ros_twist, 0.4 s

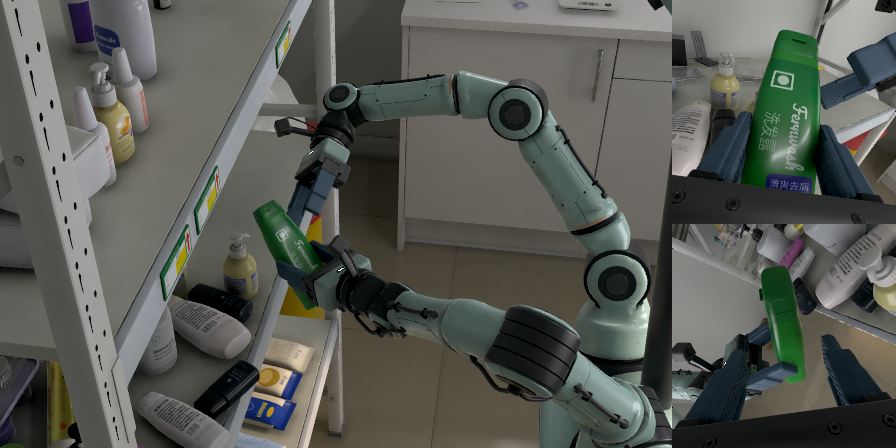R 499 -105 174, 16 91 -39, 55 -41 -73, 69. L 489 -31 134, 77 -61 -18, -61 -79 3, 59. Camera 201 1121 1112, 15 -78 -61, -98 -18 -2

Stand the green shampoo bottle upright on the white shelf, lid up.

right_twist: {linear: {x: 0.019, y: 0.093, z: -0.045}, angular: {x: 0.03, y: 0.01, z: 0.02}}
right_gripper: {position: 0.057}
left_twist: {linear: {x: 0.000, y: 0.000, z: 0.000}, angular: {x: 0.00, y: 0.00, z: 0.00}}
left_gripper: {position: 0.054}
